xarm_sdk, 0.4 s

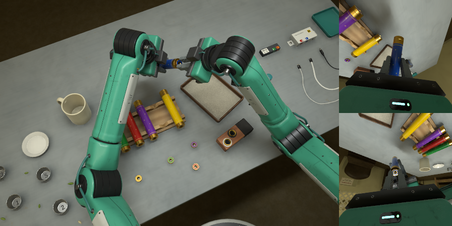R 693 29 249, 55 38 -74, -75 63 -23, 14. L 752 71 179, 17 -44 -88, 80 -46 38, 29. Camera 248 219 965, 39 -13 -91, -31 -95 0
right.set_servo_cartesian([692.7, 29.1, 249.1, -162.7, 39.2, -118.9])
right.set_gripper_position(108)
left.set_servo_cartesian([752.1, 71.3, 178.7, 156.5, 15.9, 53.5])
left.set_gripper_position(222)

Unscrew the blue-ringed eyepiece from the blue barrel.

right.set_servo_cartesian([694.7, 30.9, 244.9, -162.7, 39.2, -118.9])
left.set_servo_cartesian([752.0, 71.3, 179.0, 156.5, 15.9, 53.5])
left.set_gripper_position(0)
